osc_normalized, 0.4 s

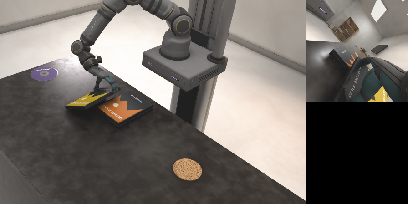R 457 -18 37, 8 42 -90, 0 91 42, 81, tips 6 -29 90, 18 107 92, 4 108 93. Camera 1227 895 879, -62 -52 -59, -70 71 10

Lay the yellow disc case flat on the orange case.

[-0.304, 0.033, -0.015, -0.068, 0.012, 0.003, -1.00, 0.000, 0.000, 0.000, 0.000, 0.000, 0.000, 0.000, 0.000, 0.000]
